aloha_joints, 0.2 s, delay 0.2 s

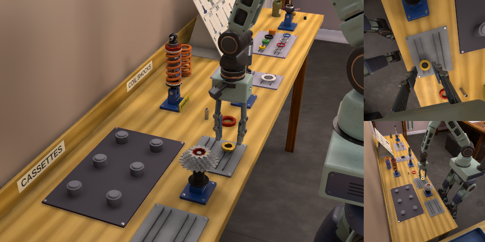R joints 32 37 9 126 -19 18 -97, 375 -154 60, 0 0 -100, 100 0 0, 48. Torso joints 429. Base. Camera 68 949 806, 32 -79 -53, -93 -38 0
[0.563, 0.653, 0.162, 2.199, -0.323, 0.314, -1.699, 0.35, 0.429, 0.000, 0.000, 0.000]

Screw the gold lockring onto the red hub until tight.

[0.546, 0.663, 0.147, 2.202, -0.330, 0.295, -1.686, 0.35, 0.429, 0.000, 0.000, 0.000]
